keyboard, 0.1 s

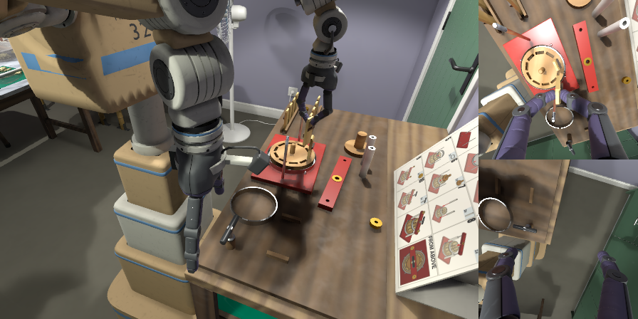R -49 344 294, 0 100 1, -19 1 -98, 126, tips 0 -75 146, 0 74 147. L 191 376 669, -1 100 1, 71 2 -71, 2, tips 0 9 145, 0 -9 146. Base. Camera 1394, 0 61 79, 100 0 0

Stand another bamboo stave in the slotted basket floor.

L> a1 f14 e3 x2
